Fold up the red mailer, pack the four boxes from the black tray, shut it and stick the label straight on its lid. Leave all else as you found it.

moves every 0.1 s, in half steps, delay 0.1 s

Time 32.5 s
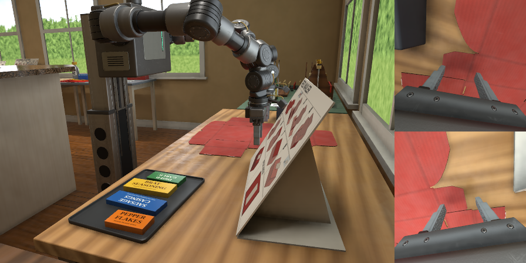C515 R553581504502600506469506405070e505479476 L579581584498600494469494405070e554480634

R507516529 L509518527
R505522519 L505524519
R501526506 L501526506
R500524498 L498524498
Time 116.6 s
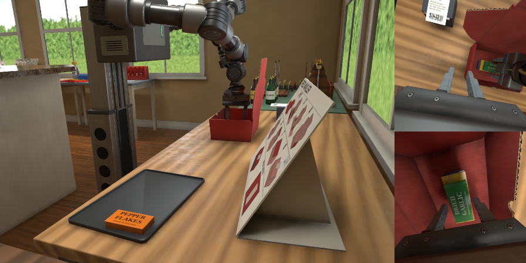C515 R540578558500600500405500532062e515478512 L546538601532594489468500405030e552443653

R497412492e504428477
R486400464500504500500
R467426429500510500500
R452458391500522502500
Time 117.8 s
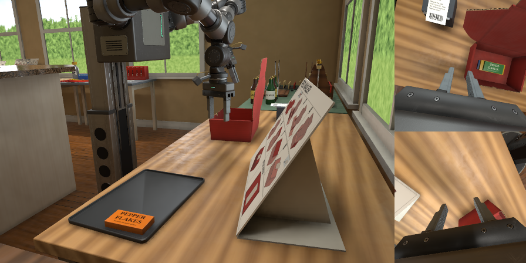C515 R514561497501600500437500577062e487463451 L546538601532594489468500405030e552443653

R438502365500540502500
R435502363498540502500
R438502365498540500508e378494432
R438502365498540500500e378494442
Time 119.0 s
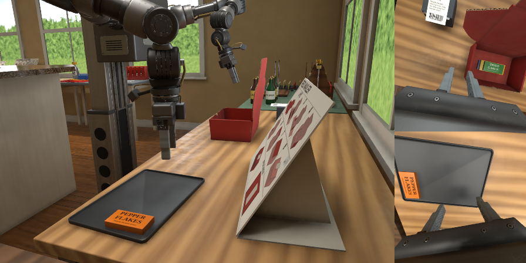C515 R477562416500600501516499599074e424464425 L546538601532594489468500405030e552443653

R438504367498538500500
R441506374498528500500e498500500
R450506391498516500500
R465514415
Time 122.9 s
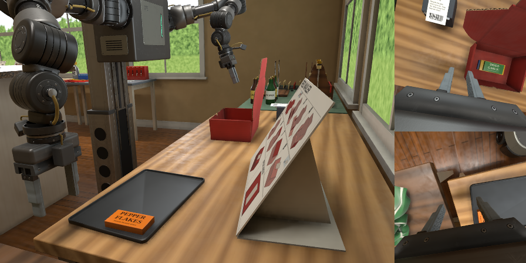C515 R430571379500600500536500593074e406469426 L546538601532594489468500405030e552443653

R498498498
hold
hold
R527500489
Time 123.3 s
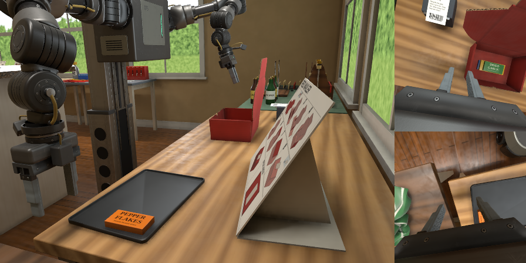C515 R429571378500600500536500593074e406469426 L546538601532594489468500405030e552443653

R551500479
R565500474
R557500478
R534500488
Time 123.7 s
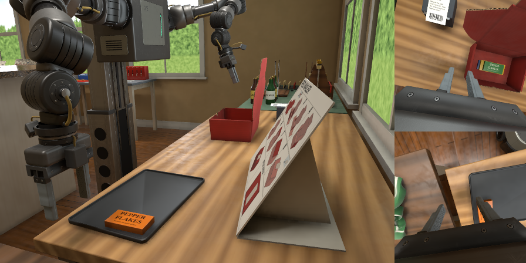C515 R440571374500600500536500593074e418471425 L547539601532594489468500405030e552443653

hold
R498498500
hold
hold
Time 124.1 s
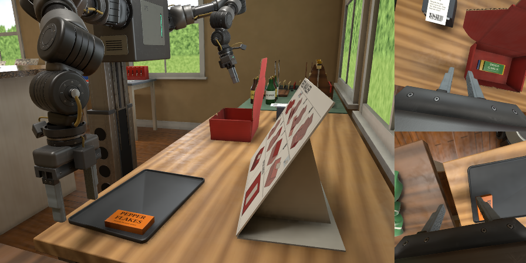C515 R441571374500600500536500593074e421471425 L546538601533594489468500405030e552443653

hold
R502500500
R502500500
hold
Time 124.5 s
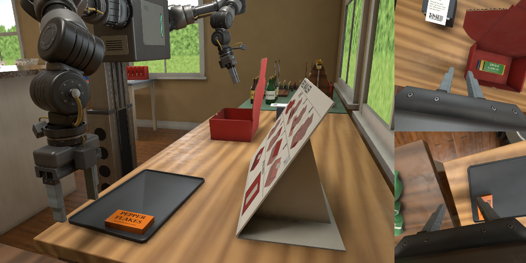C515 R442571373500600500536500593074e421472425 L546538601532594489468500405030e552443653

hold
hold
R471498511
R443498524
R428498529
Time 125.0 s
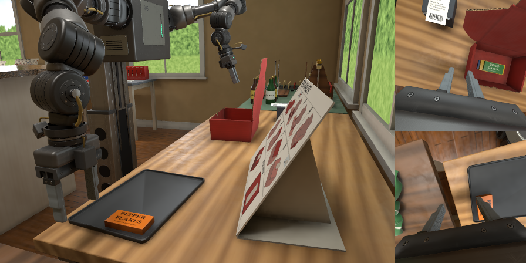C515 R439571375500600500536500593074e414470425 L547539601532594489468500405030e552443653

R439498525
R462500515
R487500506
hold
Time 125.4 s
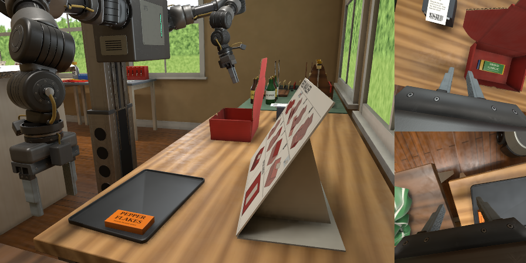C515 R428571379500600500536500593074e405469426 L546538601533594489468500405030e552443653

hold
hold
hold
R498500500
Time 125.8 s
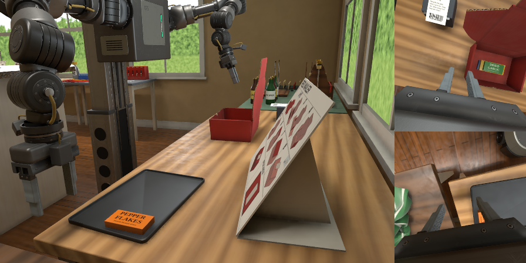C515 R428571379500600500536500593074e405469426 L546538601532594489468500405030e552443653

R498500500
R498500500
hold
hold
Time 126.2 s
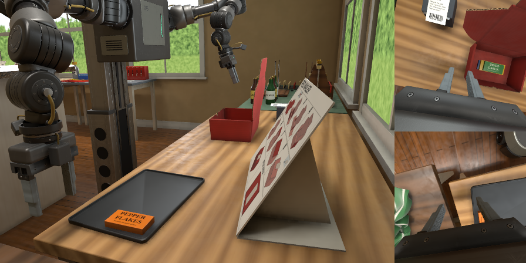C515 R428571379500600500536500593074e405469426 L546538601532594489468500405030e552443653

R525500492
R551500481500502500500
R567500478
R557500480
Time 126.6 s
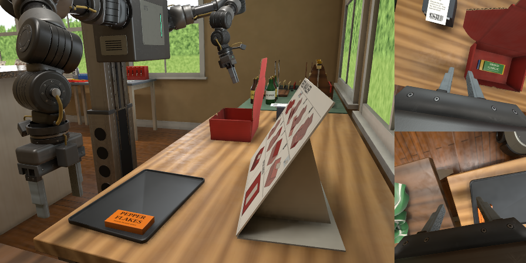C515 R436571376500600500536500593074e413470425 L546538601533594489468500405030e552443653

R532498488
R511498496
hold
hold
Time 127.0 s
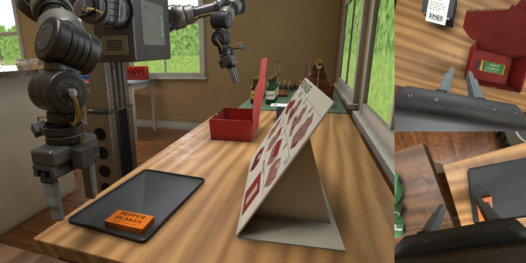C515 R440571374500600500536500593074e418471425 L546538601532594489468500405030e552443653

hold
hold
hold
R500500500
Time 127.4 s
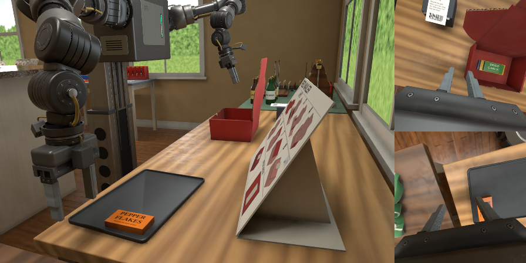C515 R440571374500600500536500593074e418471425 L546539601532594489468500405030e552443653

hold
R502500500
hold
hold
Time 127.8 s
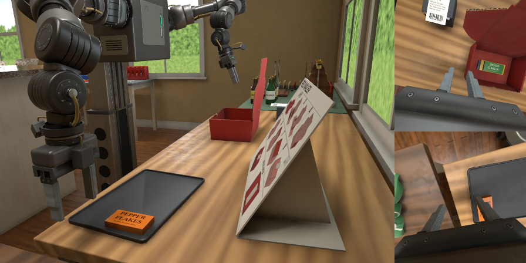C515 R440571374500600500536500593074e419472425 L546538601532594489468500405030e552443653

hold
R523498492
R544498482
R557500480
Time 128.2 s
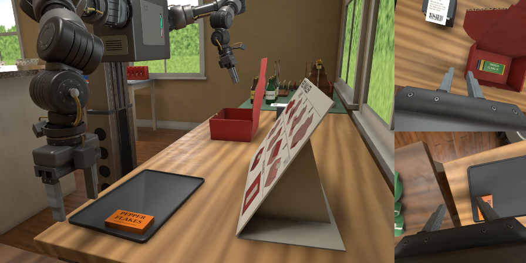C515 R444571373500600500536500593074e424473425 L546538601533594489468500405030e552443653

R548502483
R529500491
hold
hold
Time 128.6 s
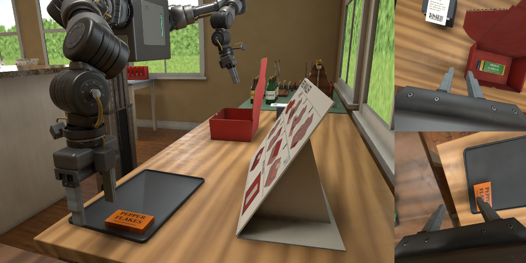C515 R451571370500600500536500593074e434476427 L547539601532594489468500405030e552443653

hold
hold
R471502511
R441502521500498500500
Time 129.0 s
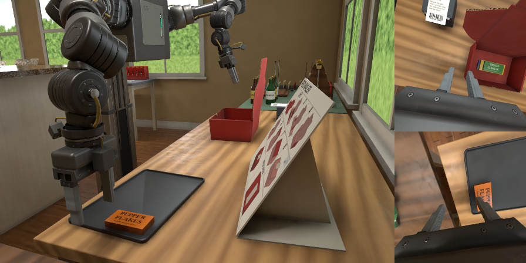C515 R449571371500600500536500593074e431475426 L547539601532594489468500405030e552443653

R425498525
R435498524
R462498515
hold
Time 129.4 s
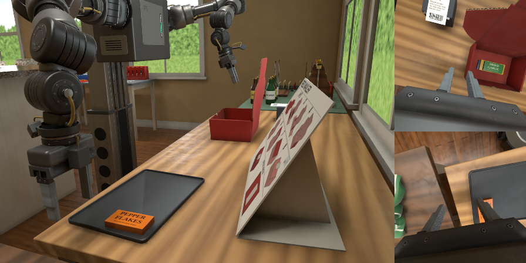C515 R436571375500600500536500593074e415471425 L546538601533594489468500405030e552443653

hold
hold
hold
hold
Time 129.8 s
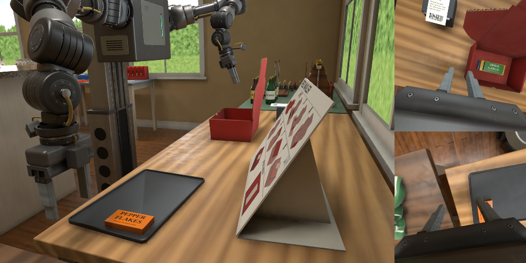C515 R437571375500600500536500593074e415471425 L546539601532594489468500405030e552443653

hold
R498500500
R498500500
hold
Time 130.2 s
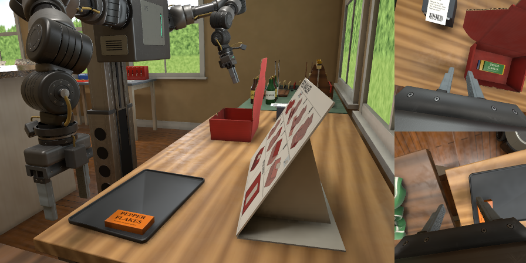C515 R437571375500600500536500593074e414471425 L546538601532594489468500405030e552443653

hold
R525498492
R552498483
R565500478
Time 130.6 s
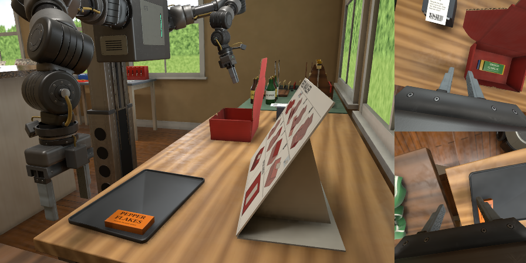C515 R441571374500600500535500593074e420472425 L546538601533594489468500405030e552443653

R554500482
R533500490
R511498496
hold
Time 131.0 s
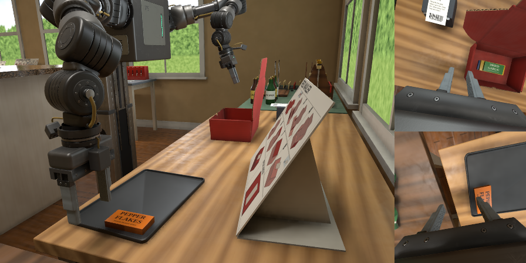C515 R449571371500600500536500593074e430476426 L547539601532594489468500405030e552443653

hold
hold
hold
hold
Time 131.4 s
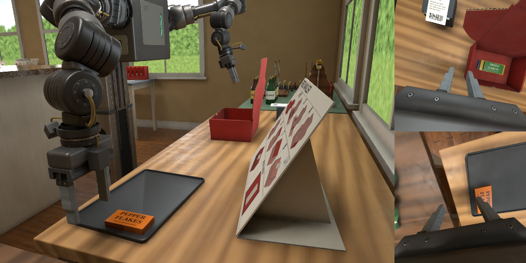C515 R448571371500600500536500593074e430476426 L546538601532594489468500405030e552443653

R502500500
hold
hold
hold
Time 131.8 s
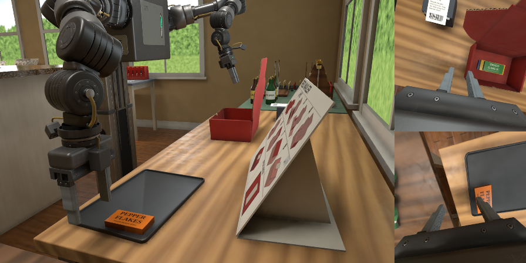C515 R449571371500600500536500593074e431476426 L546538601532594489468500405030e552443653

R466500514
R433500526
R416498531
R428498527
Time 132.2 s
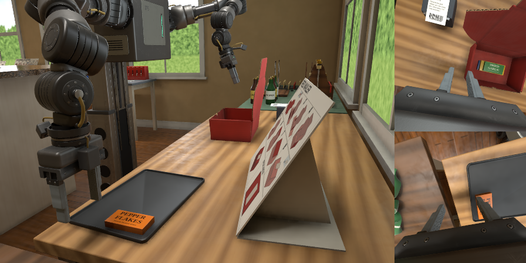C515 R439571375500600500536500593074e417472425 L546538601532594489468500405030e552443653

R456500516
R487500506
hold
hold
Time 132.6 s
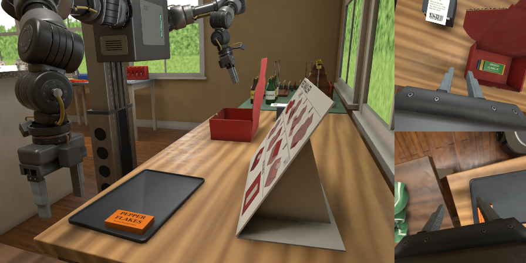C515 R434571377500600500536500593074e410471426 L546539601532594489468500405030e552443653

R498500500
hold
hold
R496500501
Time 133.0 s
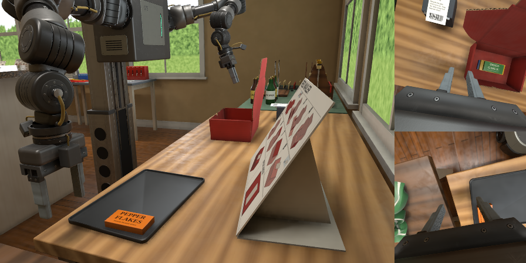C515 R433571377500600500536500593074e410471426 L546538601533594489468500405030e552443653

hold
hold
hold
R525498492
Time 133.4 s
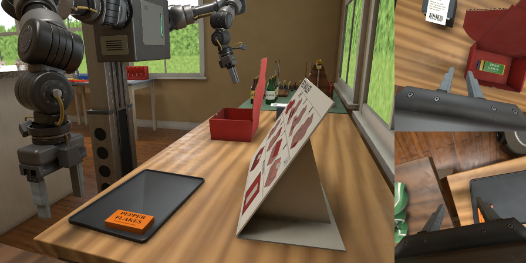C515 R433571377500600500536500593074e410471426 L546538601532594489468500405030e552443653

R551498481
R565498478e577510497
R555498480
R532496488
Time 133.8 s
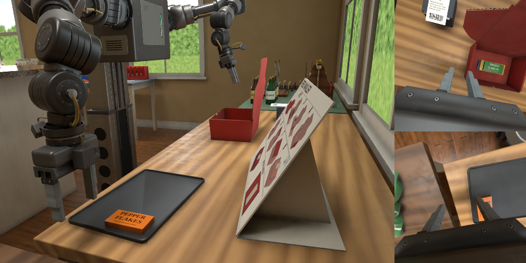C515 R443571373500600500536500593074e422473425 L547539601532594489468500405030e552443653

hold
R498500500
hold
hold
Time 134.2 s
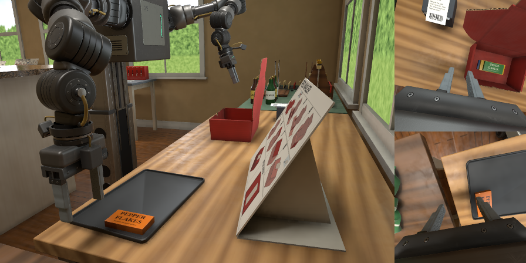C515 R445571373500600500536500593074e425473425 L546538601533594489468500405030e552443653

hold
hold
R502500500
hold
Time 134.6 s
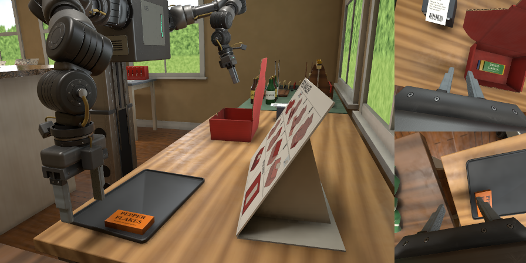C515 R445571373500600500536500593074e425473425 L546538601532594489468500405030e552443653

R502500500
hold
hold
hold
R468498514
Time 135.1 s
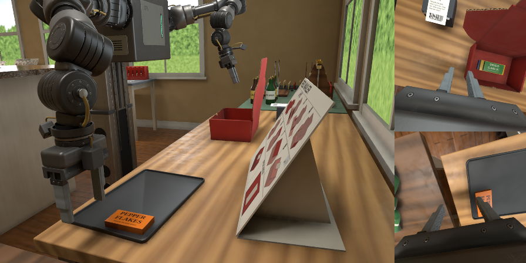C515 R445571372500600500536500593074e425473425 L546538601532594489468500405030e552443653

R437500525
R422498528
R433498524
R462498515
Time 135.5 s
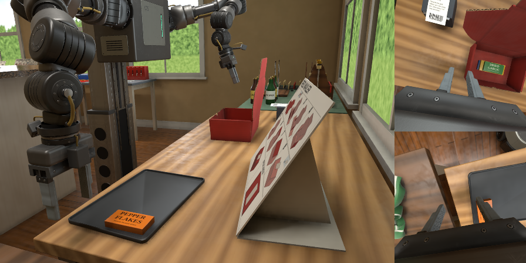C515 R434571377500600500536500593074e409470426 L546538601532594489468500405030e552443653

R487500506
hold
hold
hold
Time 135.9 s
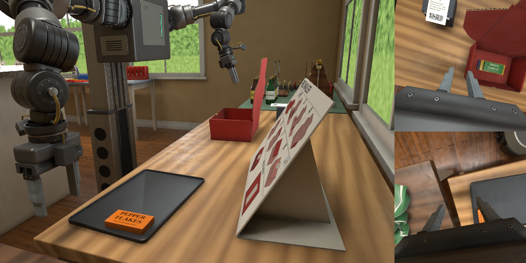C515 R431571378500600500536500593074e407470426 L546539601532594489468500405030e552443653

hold
hold
R498500502
hold
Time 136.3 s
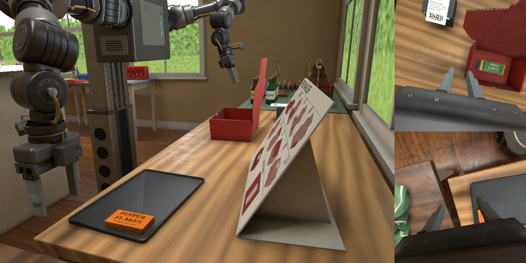C515 R431571378500600500536500593074e407470426 L546538601532594489468500405030e552443653

hold
hold
R525500490
R549500481
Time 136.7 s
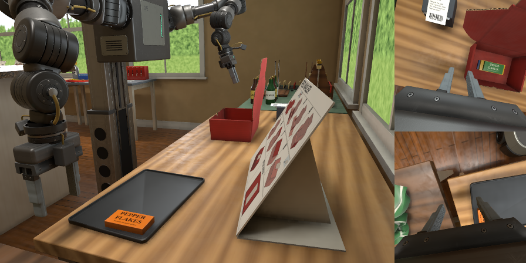C515 R431571377500600500536500593074e408470426 L546538601533594489468500405030e552443653

R565500478
R555500480
R534500488
R511498496
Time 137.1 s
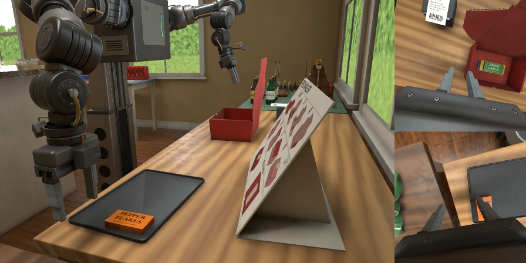C515 R443571374500600500535500594074e421473425 L547539601532594489468500405030e552443653

hold
hold
R500500500
R485500505
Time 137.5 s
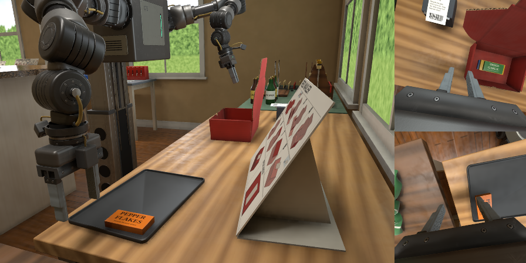C515 R442571374500600500536500593074e421473425 L546538601533594489468500405030e552443653

R456502516
R435500522
R433500524
R451500519
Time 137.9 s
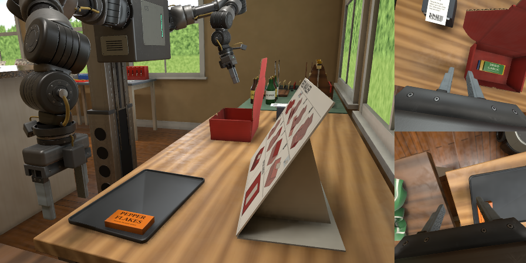C515 R434571376500600500536500593074e413471426 L546538601532594489468500405030e552443653

R477500510
hold
hold
hold
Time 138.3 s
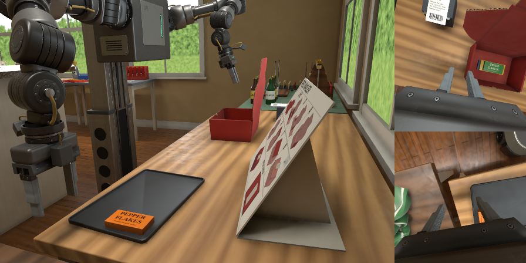C515 R430571378500600500536500593074e406470426 L546539601532594489468500405030e552443653

R525498490
R549498481
R565500478
R557500480
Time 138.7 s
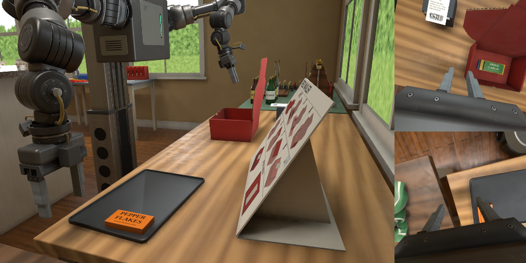C515 R437571375500600500536500593074e414472425 L546538601533594489468500405030e552443653

R534500488
R513498496
hold
hold
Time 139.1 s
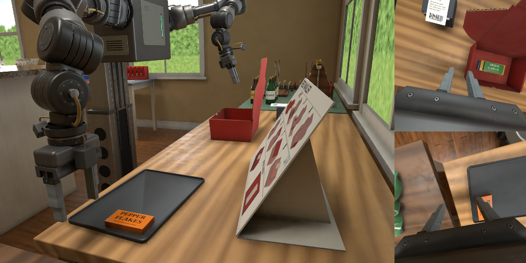C515 R441571374500600500536500593074e420473425 L546538601532594489468500405030e552443653

R500500500
hold
hold
R502500500
